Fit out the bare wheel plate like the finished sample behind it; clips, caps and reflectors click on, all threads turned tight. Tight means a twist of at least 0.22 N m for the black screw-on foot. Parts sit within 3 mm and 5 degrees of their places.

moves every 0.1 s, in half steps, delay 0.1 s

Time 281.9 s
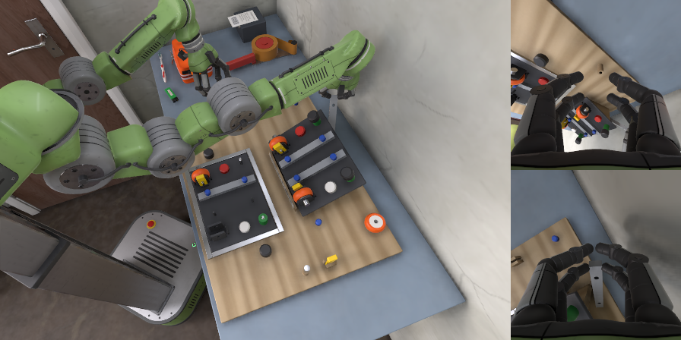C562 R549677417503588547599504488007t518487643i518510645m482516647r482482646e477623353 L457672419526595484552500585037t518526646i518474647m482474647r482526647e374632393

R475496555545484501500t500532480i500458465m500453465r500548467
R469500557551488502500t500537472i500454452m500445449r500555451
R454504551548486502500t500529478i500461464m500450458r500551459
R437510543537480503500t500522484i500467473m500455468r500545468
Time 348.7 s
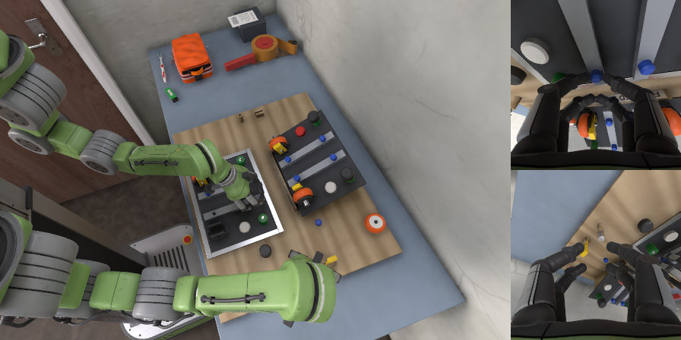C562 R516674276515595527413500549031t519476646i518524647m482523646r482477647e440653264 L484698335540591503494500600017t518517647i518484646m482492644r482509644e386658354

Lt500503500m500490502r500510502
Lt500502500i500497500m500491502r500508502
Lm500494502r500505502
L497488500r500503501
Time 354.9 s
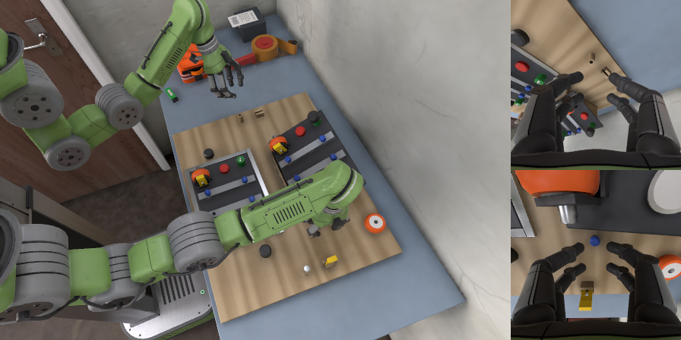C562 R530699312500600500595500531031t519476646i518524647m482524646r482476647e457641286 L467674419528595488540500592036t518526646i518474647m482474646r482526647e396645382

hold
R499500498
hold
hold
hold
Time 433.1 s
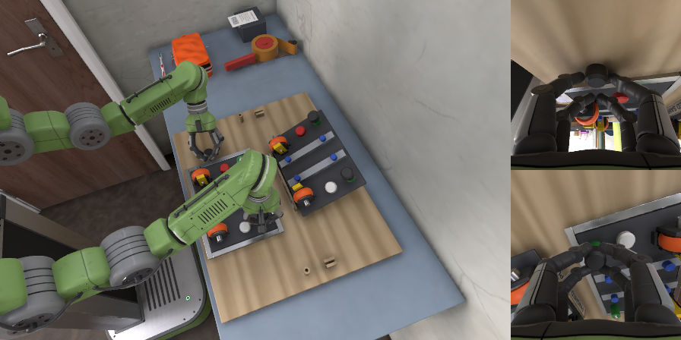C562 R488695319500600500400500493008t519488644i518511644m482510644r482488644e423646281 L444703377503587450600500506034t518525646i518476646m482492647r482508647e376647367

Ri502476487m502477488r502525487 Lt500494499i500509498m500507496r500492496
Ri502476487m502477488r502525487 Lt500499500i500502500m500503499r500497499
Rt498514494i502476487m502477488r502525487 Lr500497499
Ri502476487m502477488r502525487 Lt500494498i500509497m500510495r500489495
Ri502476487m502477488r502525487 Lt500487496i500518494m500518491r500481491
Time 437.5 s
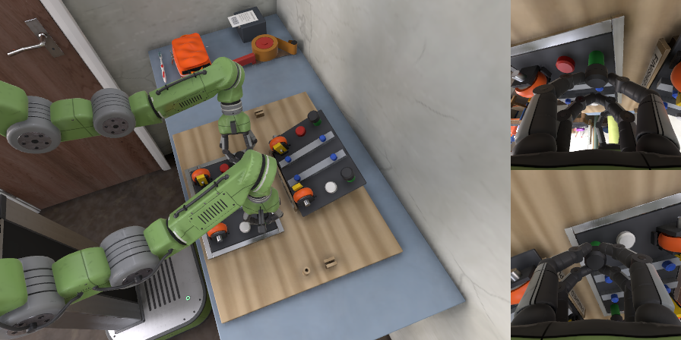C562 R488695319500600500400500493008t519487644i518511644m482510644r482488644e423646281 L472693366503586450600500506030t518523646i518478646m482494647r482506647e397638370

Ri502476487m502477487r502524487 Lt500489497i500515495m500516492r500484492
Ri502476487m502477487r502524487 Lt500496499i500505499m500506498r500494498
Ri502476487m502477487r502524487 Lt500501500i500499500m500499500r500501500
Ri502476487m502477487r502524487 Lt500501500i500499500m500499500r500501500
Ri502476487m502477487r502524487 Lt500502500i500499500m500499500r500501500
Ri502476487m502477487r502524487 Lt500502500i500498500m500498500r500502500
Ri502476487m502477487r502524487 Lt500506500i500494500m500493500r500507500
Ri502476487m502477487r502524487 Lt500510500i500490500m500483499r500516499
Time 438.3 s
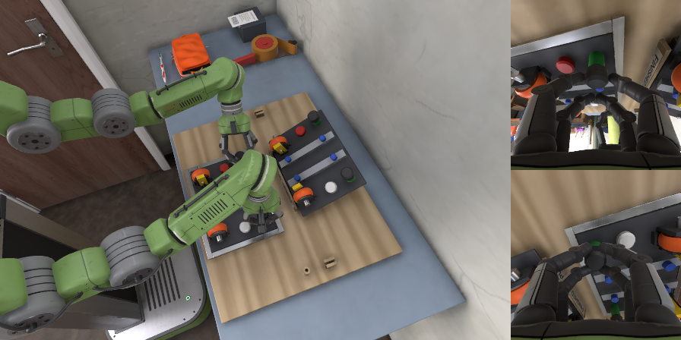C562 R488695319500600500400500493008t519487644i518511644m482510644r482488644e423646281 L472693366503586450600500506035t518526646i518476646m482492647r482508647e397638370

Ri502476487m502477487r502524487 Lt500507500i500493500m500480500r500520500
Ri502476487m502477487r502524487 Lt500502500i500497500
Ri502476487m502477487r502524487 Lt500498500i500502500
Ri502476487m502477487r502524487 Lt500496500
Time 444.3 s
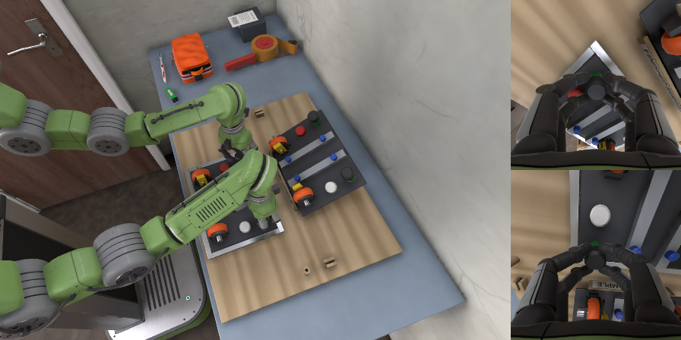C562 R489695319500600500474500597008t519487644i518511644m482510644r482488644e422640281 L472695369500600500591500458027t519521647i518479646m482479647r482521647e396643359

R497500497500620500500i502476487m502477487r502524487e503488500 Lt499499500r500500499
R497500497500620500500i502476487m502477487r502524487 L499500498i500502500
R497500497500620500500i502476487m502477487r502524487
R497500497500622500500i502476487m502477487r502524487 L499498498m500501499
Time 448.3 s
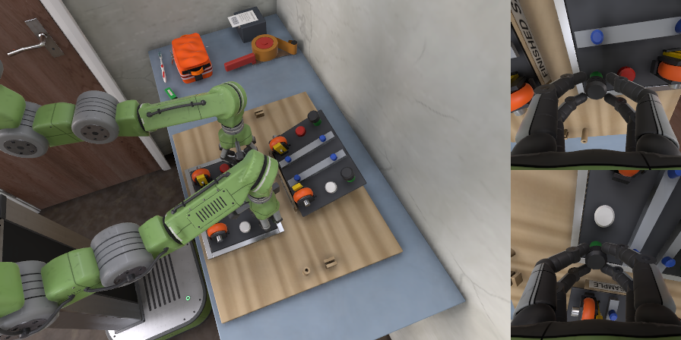C562 R489695319500600500429500570016t518484645i518516644m482514644r482484644e422640281 L472695369500600500408500461027t518522647i518479647m482479646r482522646e395627359

R499498498500378500500 L497498500500374500500
R499498498500378500500t500498502i500505503m500505503r500498503 L497498500500374500500t500496500i500503500m500502501r500498501
R499498498500378500500t499501502r500500503 L500498500500374500500t500494500i500505500m500504501r500496501
R499498498500378500500i500505502m500504502r500502502 L499498498500374500500t500494500i500505500m500505500r500496500
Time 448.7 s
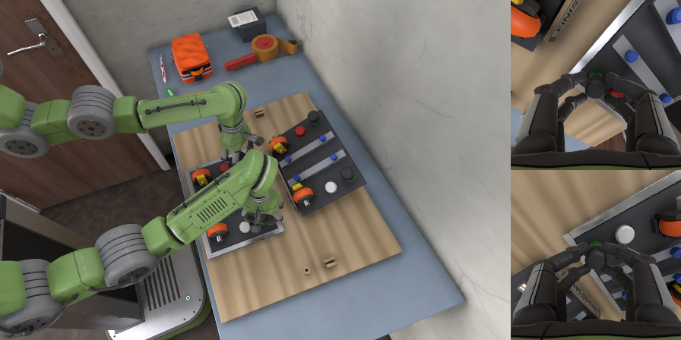C562 R489695319500600500400500503017t519483645i518516645m482515645r482483645e423643281 L472695369500600500462500408026t518521647i518479647m482479646r482521646e396624359

R499498498500378500500t500504500r500505500 L499498498500374500500t500494500i500506500m500506500r500494500
R497498500500386500500t500505500m500501500r500506500 L497498500502382499500t500494500i500506500m500506500r500494500
R497498500500426500500t500505500r500501499 L497498500502424499500t500494500i500506500m500501500r500495500
Rt500499500i500499500m500499500r500503499 L496498498500468500500t500497499i500502499m500504499r500498499
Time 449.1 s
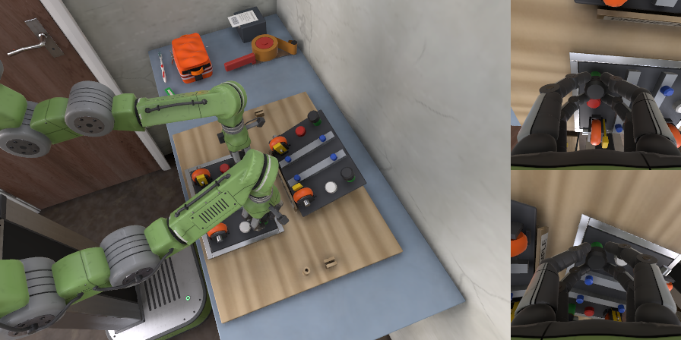C562 R489695319500600499431499427018t518487646i518521647m482519647r482485648e423646281 L472695369500600500545500411012t518513647i518486647m482484647r482516647e396621359

Rt500506497i500487496m500486496r500515494 Lt500490495i500513494m500516493r500486494
Rt500515492i500476490m500475489r500527487 Lt500484491i500523488m500526488r500477489
R496498498500508500500t500519490i500472486m500470485r500533482 L497498500500510500500t500480489i500527485m500529485r500473486e503508500
R496498498502548499500t500517491i500477488m500470484r500532482 L497498500500548500500t500485492i500521489m500522489r500479489
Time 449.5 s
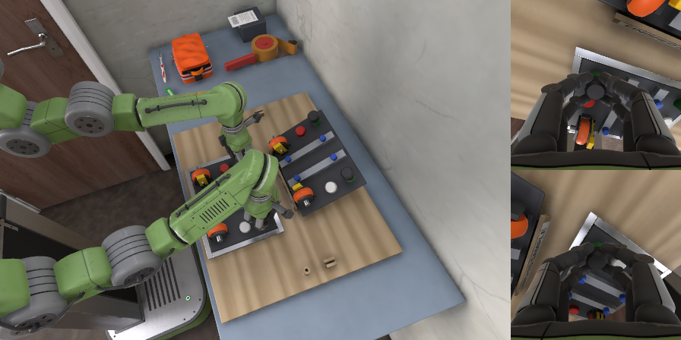C562 R489695319500600499441499419003t519492644i518512644m482515646r482487646e423646281 L472695369500600500557500418006t519510646i518489646m482487646r482513646e396622359

R496496498502592499500t499512494i500482492m500475488r500527486 L497496500500592500500t499486493m500522489r500478489
R497496500500616500500t499513493i500481491m500475487r500528485 L497496500500616500500i500521489m500522489r500477489
R497498500500622500500t499515492i500478489m500472485r500531482 L497498500500622500500t499484492i500524487m500525487r500474487
R497498500500622500500 L497498500500622500500t499482490i500527485m500528484r500471484
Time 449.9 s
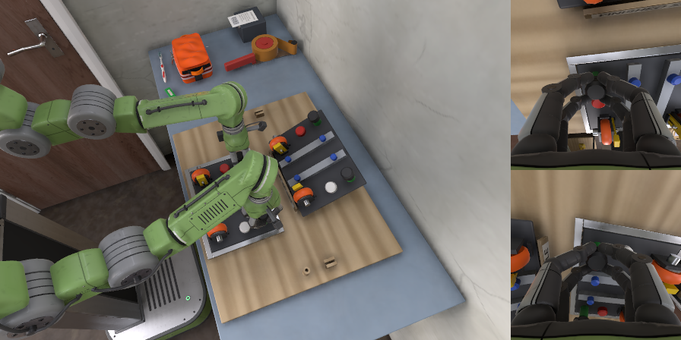C562 R489695319500600500409500459001t520494644i518511643m482515646r482488646e423644281 L472695369499600500509500400004t519509645i518489645m482487646r482513646e396624359

R497498500500622500500 L497498500499622498500t499481490i500529484m500530483r500470483
R498498501498622501500 L497498500499622498500t499481489
R498498501497620500500 L499498498500622500500t498483490
R498498501499622498500 L499498498500622500500
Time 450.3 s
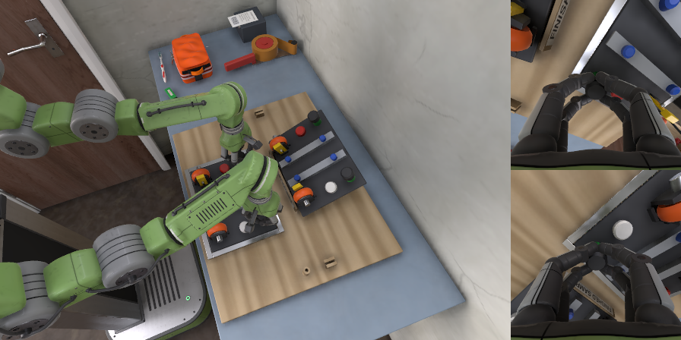C562 R489696319499600500414499552000t520497643i518510643m482514645r482488646e422640280 L472695369500600500423500436000t520506644i518490645m482488646r482513646e395629358

R500498500500622500500 L499498498500622500500
R500498500500622500500 L497498500499622498500
R500498500500622500500 L498498501500622500500
R500498500500622500500 L498498501498622501500
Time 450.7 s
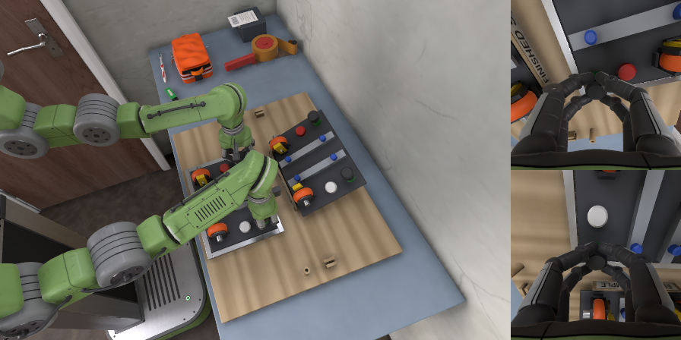C562 R489696319500600500472500596000t520497643i518510643m482514645r482488646e422637280 L472695369500600501400500505000t520506644i518491645m482488646r482513646e395631358

R502498499500622500500 L498498501498620501500
R502498499498622501500 L498498501500622500500
R502498499498622501500 L500498500500622500500
R500500497500620500500 L500500500500622500500
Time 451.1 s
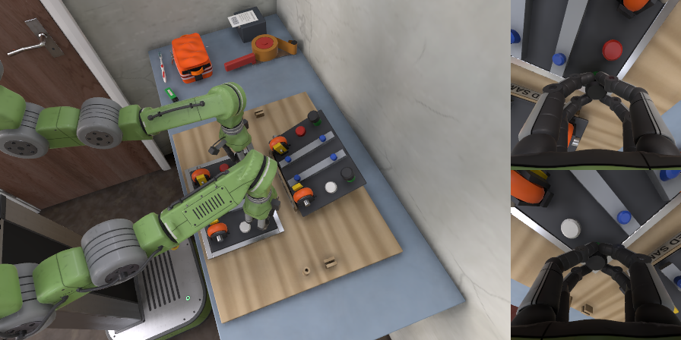C562 R488696319500600500555500584000t520497643i518510643m482514645r482488646e422633280 L472695369500600500439500579000t520506644i518490645m482488646r482513646e395635358

R500500497500622500500 L500500500500622500500
R500500497500622500500 L500500500501622502500
R500500497500622500500 L500500500501622502500
R499500496500622500500 L500500500500622500500
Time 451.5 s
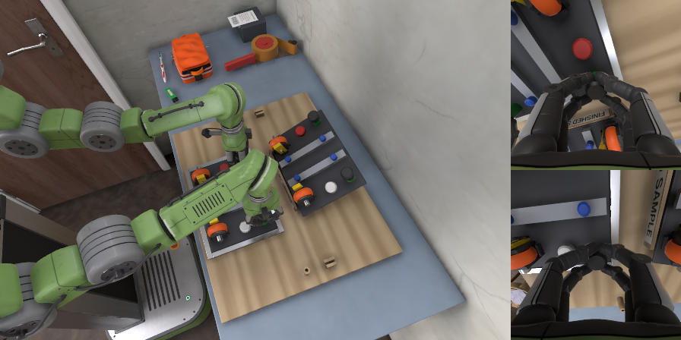C562 R489696319500600500600500504000t520497643i518510643m482514645r482488646e422627281 L472695369500600500530500595000t520506644i518490645m482488646r482513646e395639359

R499500496500622500500 L500500500500620500500
R499500496498622501500 L500500500501620502500
R499500496500622500500t499511493i500479489 L502500499501622502500t499484491i500527484m500529484r500471484
R497500497500622500500t499504496i500486493m500480490r500522488 L500500497500622500500t499491495i500519490m500521489r500479489
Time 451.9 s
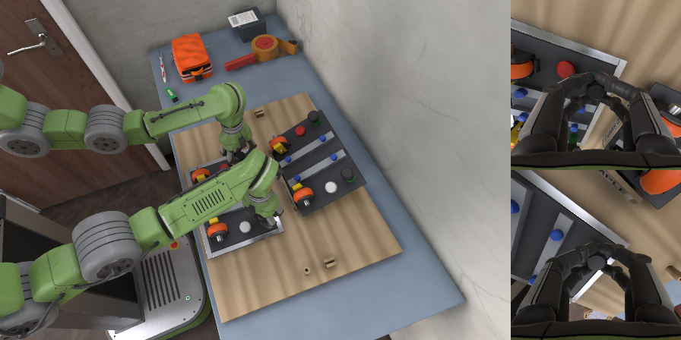C562 R489696319500600500576500435000t520497643i518510643m482514645r482488646e423624281 L472695369500600500587500550000t520506644i518490645m482488646r482513646e396641359

R496500495500612500500t499492502i500500501m500495498r500505497e501490502 L500500497502614499500t499505500i500502497m500504497r500495497e508550501
R497500497500574500500t499483504i500510503m500506501r500493500 L500500497502574499500t499515503i500490501m500492501r500507501
Rt499483504i500512503m500508501r500492500 Lt499516503i500488501m500491501r500509501
Rt498485503i500513503m500508501r500492500 L499500498500506500500t498514503i500489502m500491502r500509502
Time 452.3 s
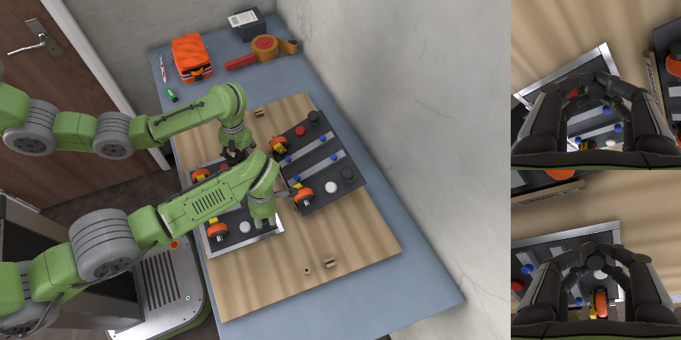C562 R489696319500600500510500401013t520485645i518514645m482516646r482483646e423622281 L472696369500600500597500477014t520515646i518485645m482484646r482516646e397648359

Rt499495501i500506502 Lt499505501m500494501r500505501
Rt499500500i500501501m500501501r500499501 Lt499500500i500499501m500498500r500501500
R497500500i500499500 Li500501500m500501500
Rm500499500r500501500
Rt500501500 Lt500499500m500501500
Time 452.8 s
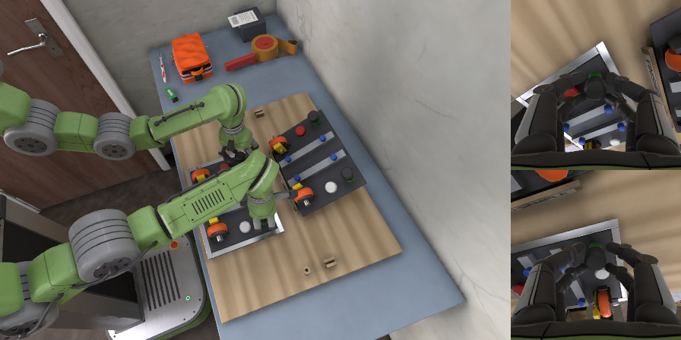C562 R489696319500600500510500401028t518478647i518522647m482522647r482478647e422622281 L472696369500600500597500476029t518522647i518478647m482478647r482522647e397648359

R497500500
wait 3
R497498500500454500500 L497498500500452500500
R497498500500406500500 L497498500500406500500
R497498500500382500500 L497498500500382500500
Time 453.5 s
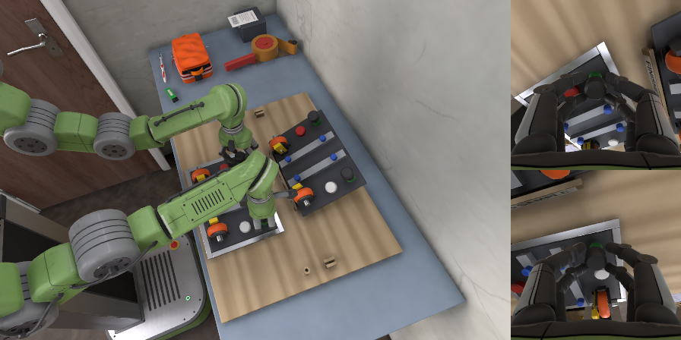C562 R489696319500600500521500402027t518478647i518522647m482521647r482478647e422622281 L472696369500600500599500487028t518522647i518478647m482478647r482522646e397648359

R499498498500380500500 L497498500500380500500
R499498498500380500500 L498498501500380500500
R499498498500382500500 L498498501500380500500
R497498500500380500500 L497500500500380500500
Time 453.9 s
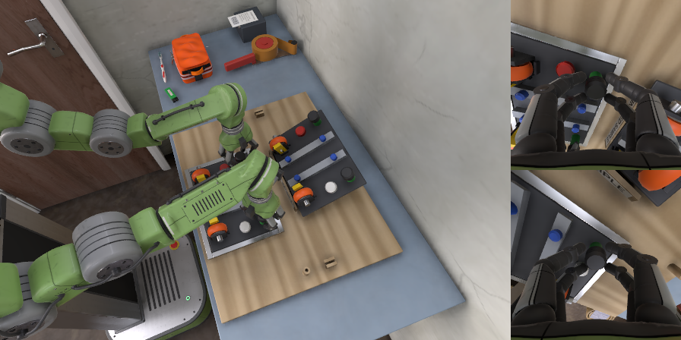C562 R489696319500600500586500450027t518478647i518522647m482521647r482478647e422625281 L472696369500600500576500565028t518522647i518478647m482478647r482522646e396644359

R498498501500380500500 L499498498500382500500
R499498498500380500500 L499498498500380500500
R499498498501380502500 L497498500500380500500
R499498498501380502500 L497498500500380500500e500490500
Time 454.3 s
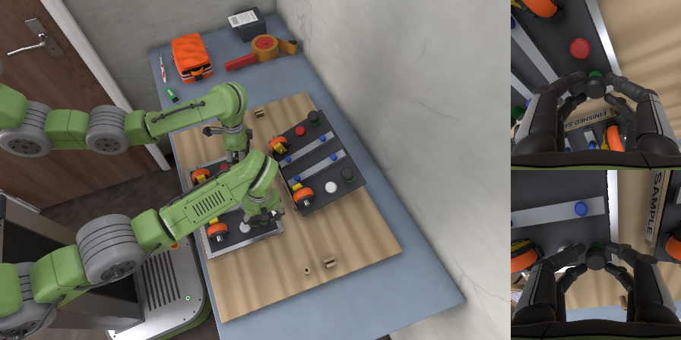C562 R489696319500600499595500531027t518478647i518522647m482521647r482478647e422629281 L472695369500600500503500600028t518522647i518478647m482478647r482522646e396641359

R498498501502380499500 L497496500502380499500
R497498500500380500500 L499498498500380500500
R497498500500380500500 L499498498500380500500
R499498498500380500500 L498498501500380500500
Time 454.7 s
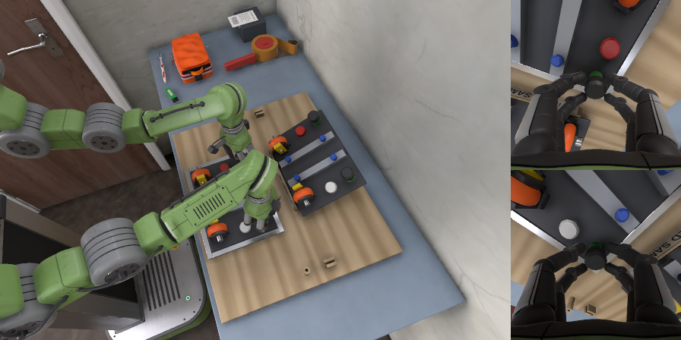C562 R489696319500600500540500592027t518478647i518522647m482521647r482478647e422632280 L472695369500600500427500568028t518522647i518478647m482478647r482522646e395638359

R499498498500382500500 L497498500500380500500
R498498501500380500500 L497498500500380500500
R498498501500380500500e503508503 L497498500502380499500e501488502
R497498500500380500500 L497498500502380499500
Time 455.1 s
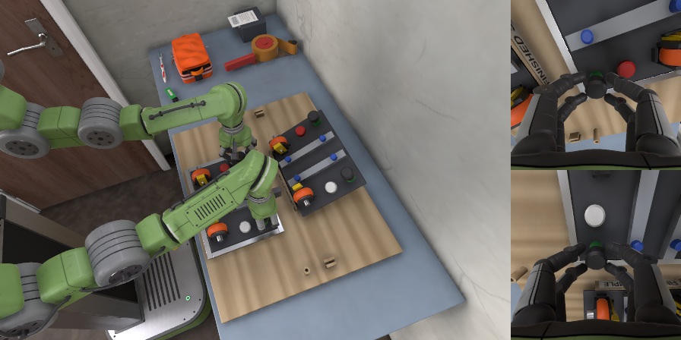C562 R489696319500600500458500591027t518478647i518522647m482521647r482478647e422636280 L472695369499600500400499491028t518522647i518478647m482478647r482522646e395634359

R497498497500380500500 L499498498499380498500
R499500498500380500500 L499498498500382500500
R497500500501380502500t500503500i500496500m500497500r500503500 L499498498500380500500t500496500i500503500m500504500r500497500
R497498500500380500500t500506500i500494500m500495500r500505500e504506502 L499498498500380500500t500494500i500505500m500506500r500495500e503488500
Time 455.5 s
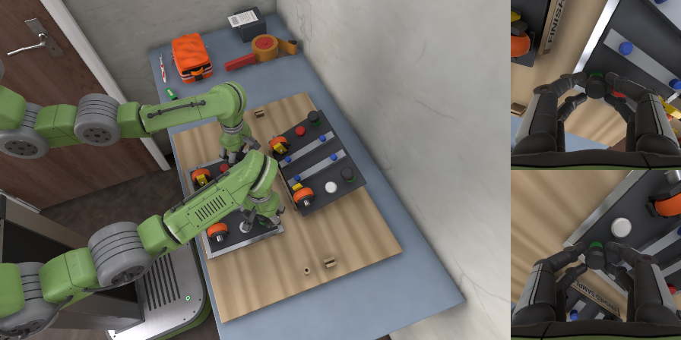C562 R489696319500600500402500519027t518479647i518522647m482521647r482478647e422639281 L472695369499600500449500414028t518521647i518478647m482478647r482522646e396629359

R499496498500382500500i500494500e501498502 L497498500500380500500t500494500i500505500e501502502
R497498500500380500500t500506500i500494500m500495500r500505500 L497498500502380499500t500494500i500505500m500506500r500495500
R497498500500388500500t500506500i500494500m500495500r500505500 L497498500502388499500t500494500i500505500m500506500r500495500
R498498501502426499500t500501500i500494500m500495500r500505500 L497498500500428500500t500500499i500505500m500503500r500495500
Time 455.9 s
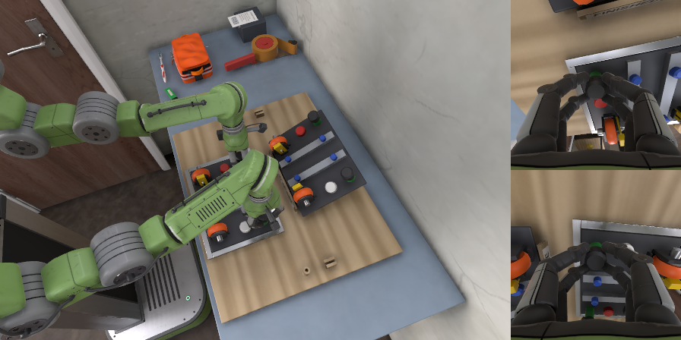C562 R489696319499600499420499440013t519486647i518515647m482516647r482483647e422640281 L472695369500600500531500405015t518514647i518484647m482484647r482516647e395628359

Rt500504498i500494497m500495498r500506498 L498498501500470500500i500506500m500501499r500501500
Rt500512494i500483491m500483492r500517492 Lt500489496i500511495m500514494r500489496
R497498500500500500500t500519491i500473485m500473486r500526486 Lt500480492i500521489m500526487r500478489
Rt499522489i500469483m500470483r500530483 Lt500475488i500529482m500533481r500468482
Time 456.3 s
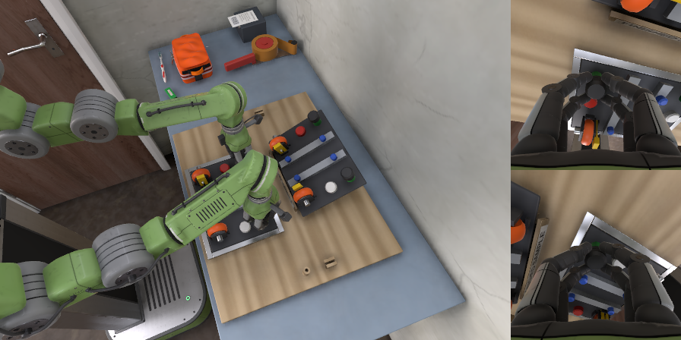C562 R489696319500600500436500423008t519488646i518512646m482513646r482486646e422641281 L472695369500600500551500414011t519514646i518487647m482486647r482515647e395627359

R498496501500508500500t499515493i500478489m500479490r500521490 L497498500500508500500i500529483m500532482
R498496501500548500500t499513494i500480490m500481491r500520491 L497496500500548500500t499480489
R497496500500592500500 L497496500500592500500t498482490
R497496500500618500500t499515493i500476488m500477489r500523489 L499496498499616498500
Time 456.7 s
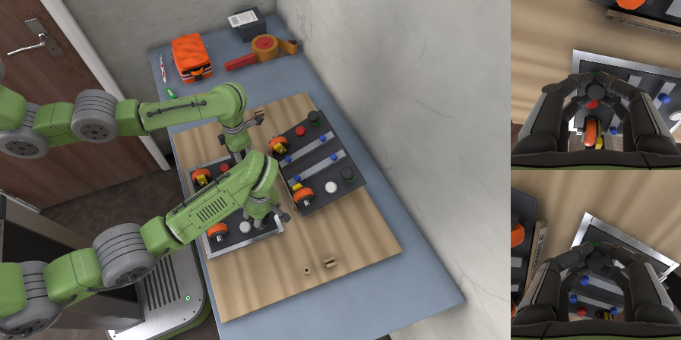C562 R489696319499600500422499438005t520490646i518511646m482512646r482487645e422639280 L472695369499600500532501405002t520507645i518489645m482489646r482513646e395629359

R499498498499624498500t499517491i500473485m500475486r500526487 L499498498499620498500
R500498500499622498500t498519490i500471483m500472484r500528485 L497498500500620500500
R499498498500622500500 L497498500500622500500
R499498498500622500500t499519490 L497498500500622500500
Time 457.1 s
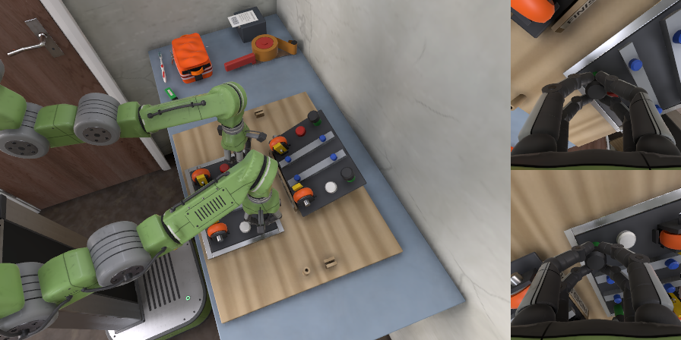C562 R489696319500600500402500519004t520491645i518511646m482511645r482488645e422636280 L472695369500600500451500413001t520507645i518489645m482489646r482513646e395632359

R499498498500622500500 L497498500500620500500
R499498498498622501500 L497498500500620500500
R499498498498622501500t498519489i500469482m500471483r500529484 L497498500500622500500
R499498498499622498500 L497498500500622500500
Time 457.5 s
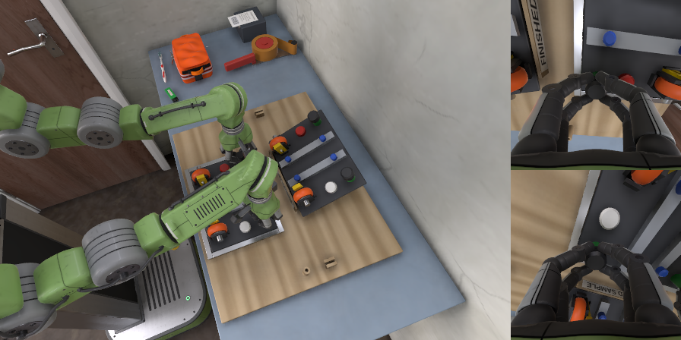C562 R489696319500600500441500581004t520491645i518511646m482511645r482488645e422633280 L472696369500600500405500469001t520507645i518489645m482489646r482513646e395634358

R499498498499622498500 L498498501500622500500
R499498498500622500500 L498498501500620500500
R499498498500622500500 L498500501500620500500
R499498498500622500500 L498500501500622500500
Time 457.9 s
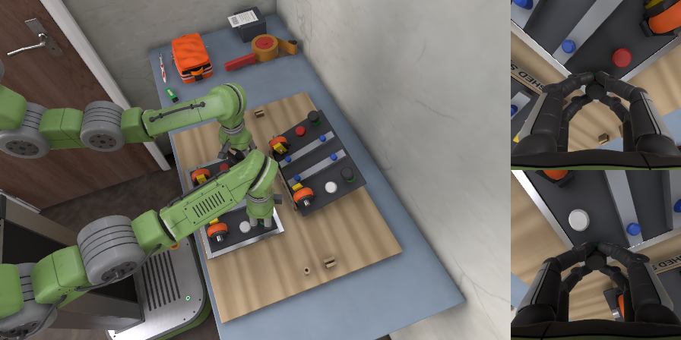C562 R489696319500600500522500598004t520491645i518511646m482511645r482488645e422629281 L472696369500600501414500552001t520507645i518489645m482489646r482513646e395637358

R499500498500624500500 L498500501498622501500
R499500498500624500500 L498500501500622500500
R499500498500622500500 L498500501500620500500
R499500498500622500500 L498500501500620500500
